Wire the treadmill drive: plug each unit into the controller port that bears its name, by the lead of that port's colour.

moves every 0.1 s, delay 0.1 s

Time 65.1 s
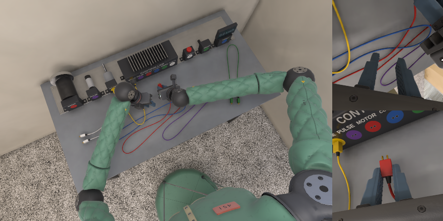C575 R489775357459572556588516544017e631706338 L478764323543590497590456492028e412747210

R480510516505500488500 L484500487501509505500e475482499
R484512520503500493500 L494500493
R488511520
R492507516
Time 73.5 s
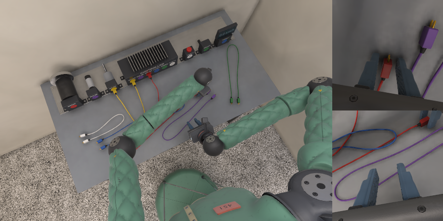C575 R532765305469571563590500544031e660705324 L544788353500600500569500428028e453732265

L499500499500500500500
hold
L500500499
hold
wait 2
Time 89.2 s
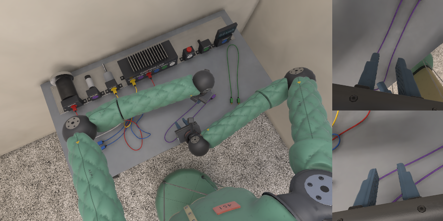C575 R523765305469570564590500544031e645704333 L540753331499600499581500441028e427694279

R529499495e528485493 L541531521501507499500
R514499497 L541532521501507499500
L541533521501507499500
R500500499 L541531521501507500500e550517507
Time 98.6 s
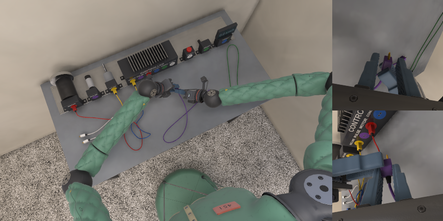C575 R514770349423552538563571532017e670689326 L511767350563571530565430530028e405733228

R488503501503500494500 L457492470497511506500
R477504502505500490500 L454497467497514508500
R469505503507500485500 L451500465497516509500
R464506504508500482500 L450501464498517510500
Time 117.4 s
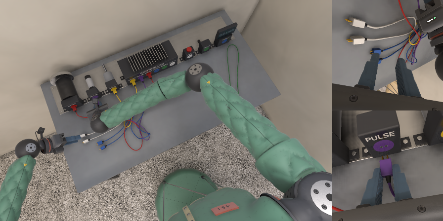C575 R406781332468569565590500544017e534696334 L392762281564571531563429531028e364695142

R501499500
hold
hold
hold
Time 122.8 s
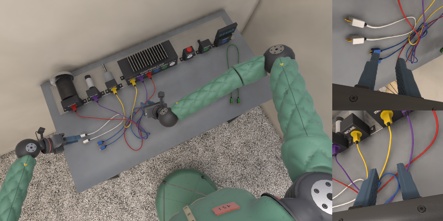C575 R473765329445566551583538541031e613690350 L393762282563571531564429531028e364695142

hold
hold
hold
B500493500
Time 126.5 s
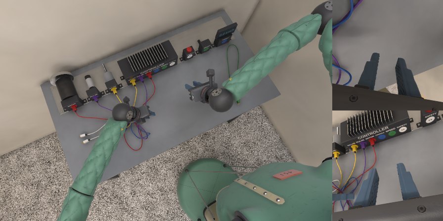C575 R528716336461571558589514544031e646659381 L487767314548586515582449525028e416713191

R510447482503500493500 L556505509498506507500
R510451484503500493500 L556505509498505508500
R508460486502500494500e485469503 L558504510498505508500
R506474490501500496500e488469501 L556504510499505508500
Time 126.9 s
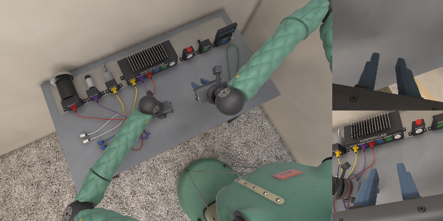C575 R531695329468572561590503544031e638646382 L510769319540591509589459520028e424723209

R503486495e493477499 L558504511499505508500
L558504510499505508500
R501501499 L557506510499505508500
L557505510499506508500
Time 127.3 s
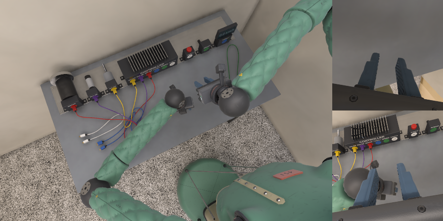C575 R532690327470573561590500544031e636640383 L533771324530595504594470514028e437731229

L556505510499506509500
L556504510500505509500
L556504510500505508500
L557504510500505508500
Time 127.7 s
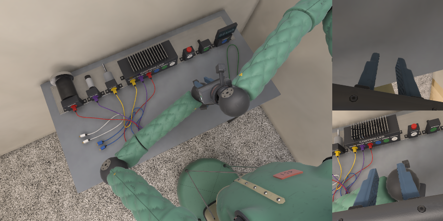C575 R532690327470573561590500544031e636640383 L556773329518598501598482507028e454736250

L554504510500505508500
L555504510500505508500
L553504510501505507500
L549504508501505507500
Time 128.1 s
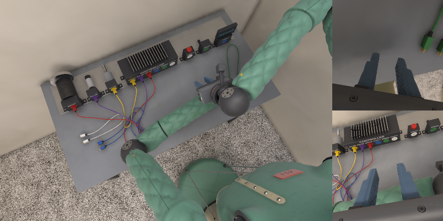C575 R533690327470573561590500544031e636640383 L579775335507600500600493500028e473737268

L537503506501504505500
L526501505501502503500
L512501502500501502500
hold
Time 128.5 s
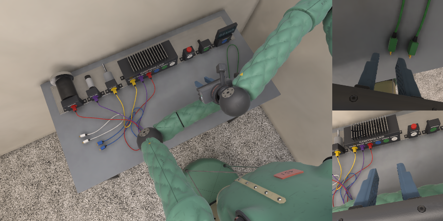C575 R533690327469573561590500544031e636640383 L593776338500600500600500495028e485736277

L499500499
hold
hold
hold
R499500498 L499500498
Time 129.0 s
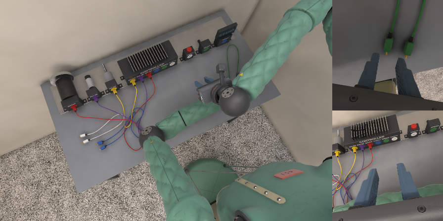C575 R533690328469573561590500544031e636640383 L593776338500600500600500495028e485736277

R498500497 L498500498
hold
hold
hold
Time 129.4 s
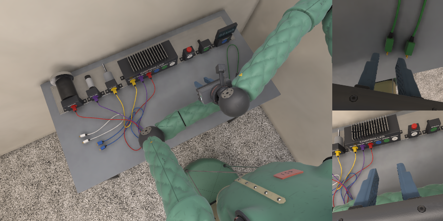C575 R532690327469573561590500544031e635640383 L593776338500600500600500495028e485736277

L500508498501498500500
L500516498501496500500
L499524498500496499500
L499526498500497499500
L500523498
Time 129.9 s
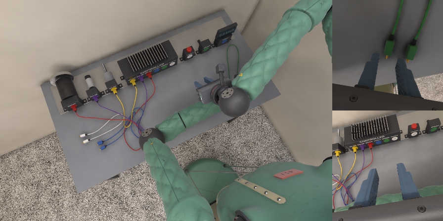C575 R532690327469573561590500544031e635640383 L592783338500600500600500500028e485739273

L500516498
L500507499
L500502499
hold
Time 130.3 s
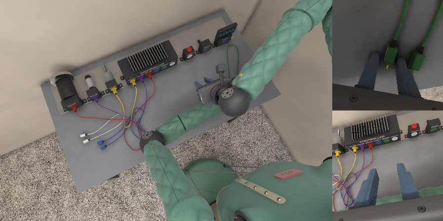C575 R532690327469573561590500544031e635640383 L593789337501600500600499500028e485740272

L500500499500500500472
hold
hold
hold
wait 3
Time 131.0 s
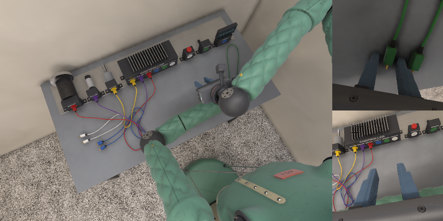C575 R532690327469573561590500544031e635640383 L593789337501600500600499500012e486740272

hold
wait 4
L499490499500505500500
L499480499501511500500
L500475499501514500500
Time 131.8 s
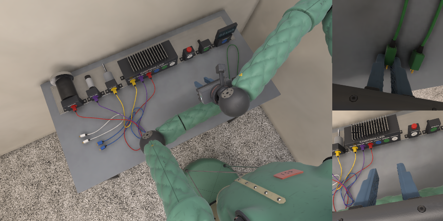C575 R532690327469573561590500544031e635640383 L593786337500600500600500496012e484738274

L500478499500516500500
L500485499500528500500e493482517
L500495499500540500500
L500500498500547500500
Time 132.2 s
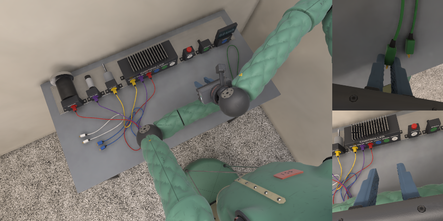C575 R532690327469573561590500544031e635640383 L593778337500600501593500464012e481730281

L499500499500550500500
L499500499500550500500
L499500499500549500500
L500499499500549500500e495473518
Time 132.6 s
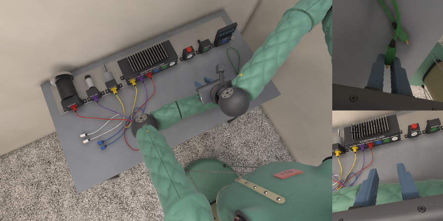C575 R532690327469573561590500544031e635640383 L593779337500600500548500412012e477717290

L500499499500549500500
L499500499499550500500
L499500499499548500500
L500500499500541499500
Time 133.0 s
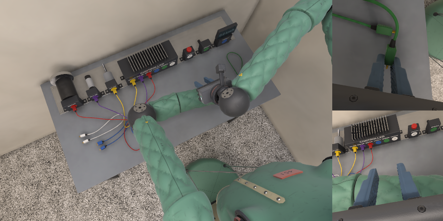C575 R532690327469573561590500544031e635640383 L593779337500600500480499402012e476705298

L499500499501532499500
L493499501502521498500
L485498506504511497500
L473497512508507494500
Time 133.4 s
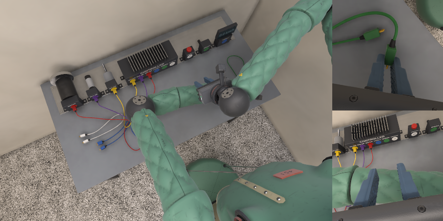C575 R532690327469573561590500544031e635640383 L591778338502600501443502418012e472700299

L463496516511508491500
L457495519512510489500
L457495519512511488500
L459495519512511488500
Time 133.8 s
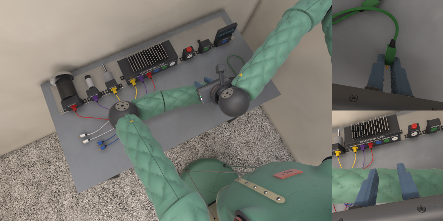C575 R532690327469573561590500544031e635640383 L576777345515598515435521427012e452696288

R500502499 L459495519511510488500
R501511502499500502500 L458494519511510487500
R503522505498500506500 L459494517510511487500
R506536509496500510500 L459494517510511487500
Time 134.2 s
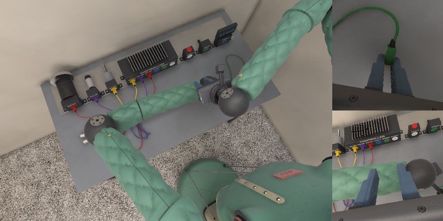C575 R532693328468573561590502544031e639644383 L559774352534590527430544443012e435693273

R508547512494500512500 L460494518509510486500
R509554514493500513500 L460494518508510486500
R509554515493500514500 L462494516508510487500
R509556515493500515500e558541482 L467495513507508489500
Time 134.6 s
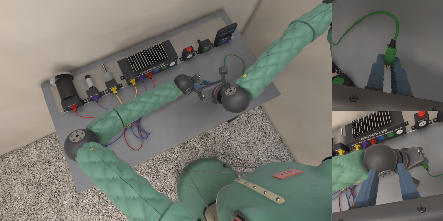C575 R535712334456572554588521543031e660661379 L542772359555578531433563460012e424688260

R509555514493500515500e554536480 L478496508504506492500
R509554514494500515500e550534478 L491498503502503496500
R509554515493500515500e547532476
R509553515493499515500e543531474 L501500499
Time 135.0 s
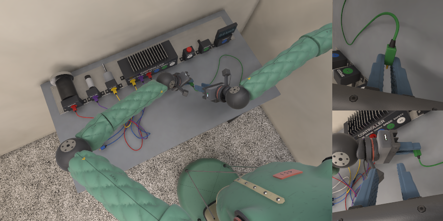C575 R538734340442566548581543539031e680676371 L534770362564570531437571468012e421690256

R509554515493499515500e539528475
R509553515494500514500
R508551515494500514500
R507541512495500512500
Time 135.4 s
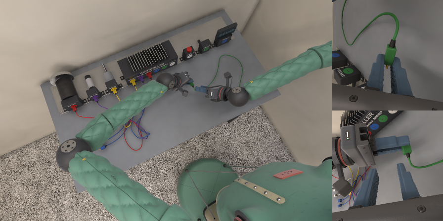C575 R541756347430558541571562534031e695688361 L534770362564571531437571468012e421690256

R505529508496500509500
R502515504
hold
hold
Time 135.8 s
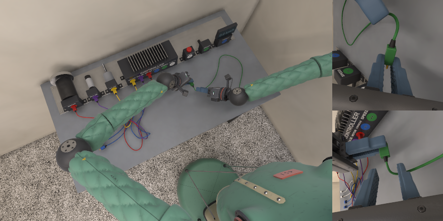C575 R543766350424553538564570531031e699693357 L534770362564571531437571468012e421690256

hold
R495502503
R490504507500499500500
R485507512
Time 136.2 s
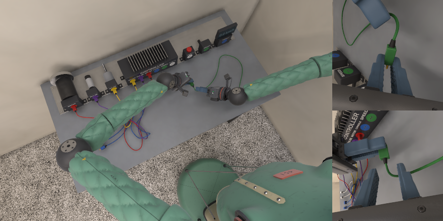C575 R541767352424553538564570531031e697693357 L534770362564571531437571468012e421690256

R482507514
R484507513
R487505510e485501507
R494503505e491499505
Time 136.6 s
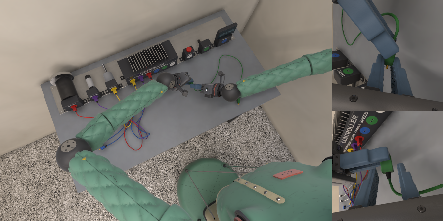C575 R535770357424553537564570531031e691694360 L534770362564571531437571468012e421690256

hold
hold
R500500499500500500469
hold
hold
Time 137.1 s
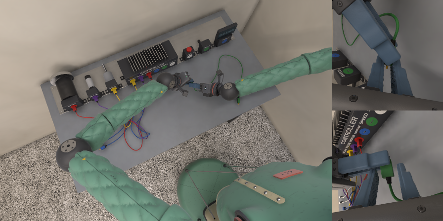C575 R534770358424553537564570531030e690694360 L534770362564571531437571468012e421690256

hold
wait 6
L500500499500500500516
hold
hold
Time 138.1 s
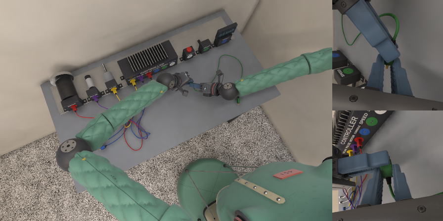C575 R534770358424553537564570531017e690694360 L534770362564571531437571468012e421690256

hold
hold
hold
L498497498
L493492495
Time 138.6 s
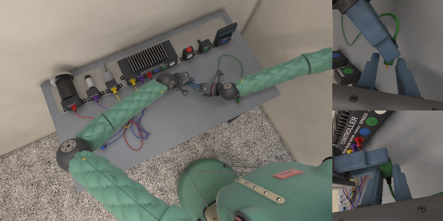C575 R534770358424553537564570531017e690694360 L534770362564571531437571468028e421690256

R504501503501500498500 L490487493500498501500
R510502511503500495500 L493486491500494502500
R518503521505500490500 L500491492498489503500
R525505529507500486500 L509497493497485504500
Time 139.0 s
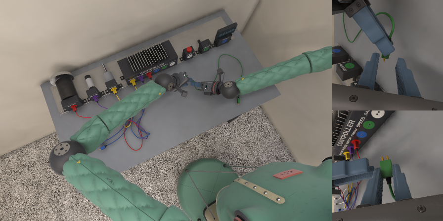C575 R538771362427556539568565534017e691690362 L531765360559572535438569462028e418685253

R530506535508500482500 L516502494496483505500
R531506536508501481500e496467514 L519504494496481505500
R531505537509501481500e494469513 L518504495496480505500
R532505538509500481500e494471511 L519503494496480504500
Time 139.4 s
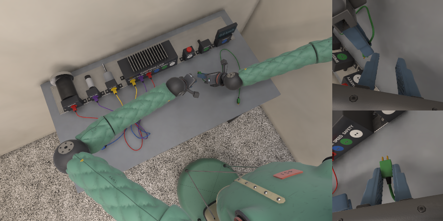C575 R550773378443567548582541541017e691677367 L538766358544579544446562443028e422692254

R531505537509500481500e493475510 L518503495496481504500
R532505537509501481500e493478509 L518504494496480504500
R529506536508501483500e491483508 L519504493495480503500
R524507536507500485500 L518503493495480503500
